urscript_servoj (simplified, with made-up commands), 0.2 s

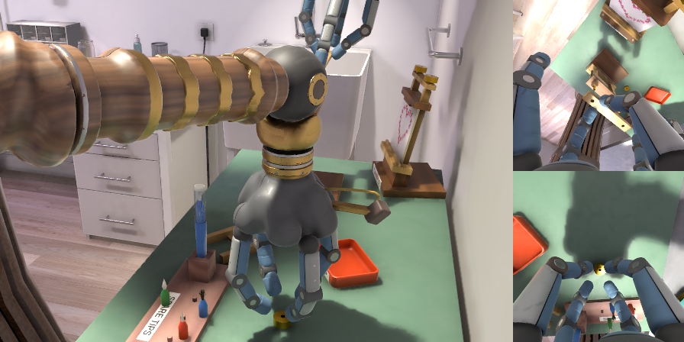R joints 58 44 -111 100 41 -83 -156, 540 -165 865, 0 0 -100, -87 -50 0, 35, tips 0 -27 179, 28 0 179, 0 28 178, -28 0 179. L joints 56 54 -82 105 63 -112 -144, 598 279 1109, -18 1 -98, 97 -15 -18, 13, tips 0 16 178, 116 0 177, 0 -17 178, -117 0 177. Torso joints 585. Camera 555 -733 1283, -8 92 -39, 100 9 1
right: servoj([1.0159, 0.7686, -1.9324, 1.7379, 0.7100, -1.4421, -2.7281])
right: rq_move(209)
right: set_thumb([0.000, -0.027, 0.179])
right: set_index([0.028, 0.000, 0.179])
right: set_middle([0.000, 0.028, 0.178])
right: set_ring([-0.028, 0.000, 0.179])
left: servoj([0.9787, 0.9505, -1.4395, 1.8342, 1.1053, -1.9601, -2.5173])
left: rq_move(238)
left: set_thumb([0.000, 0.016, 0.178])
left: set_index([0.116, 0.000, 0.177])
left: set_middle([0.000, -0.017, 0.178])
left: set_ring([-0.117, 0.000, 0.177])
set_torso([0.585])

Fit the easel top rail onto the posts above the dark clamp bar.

right: servoj([1.0165, 0.7692, -1.9323, 1.7394, 0.7103, -1.4429, -2.7277])
right: set_thumb([0.000, -0.028, 0.178])
right: set_middle([0.000, 0.028, 0.179])
left: servoj([0.9970, 0.9735, -1.4946, 1.8244, 1.1325, -1.9010, -2.5158])
left: rq_move(255)
left: set_thumb([0.000, 0.009, 0.174])
left: set_index([0.115, 0.000, 0.177])
left: set_middle([0.000, -0.006, 0.173])
left: set_ring([-0.118, 0.000, 0.177])
